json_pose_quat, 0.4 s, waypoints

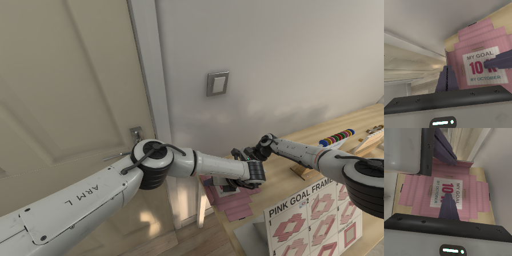R 550 -99 19, -20 49 -85, 93 37 0, 0. L 503 7 46, 28 50 -82, 38 -84 -39, 2. Base. Camera 153 15 612, 79 14 -60, 17 -99 0
{"right": {"position": [0.550, -0.099, 0.019], "rotation": [0.228, -0.538, -0.796, -0.156], "gripper": 0.000}, "left": {"position": [0.503, 0.007, 0.046], "rotation": [0.237, -0.940, -0.156, -0.188], "gripper": 0.002}, "base": [0.000, 0.000, 0.000]}

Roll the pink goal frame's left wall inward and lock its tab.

{"right": {"position": [0.547, -0.098, 0.007], "rotation": [0.223, -0.537, -0.799, -0.152]}, "left": {"position": [0.497, 0.024, 0.026], "rotation": [0.238, -0.939, -0.155, -0.193], "gripper": 0.000}}
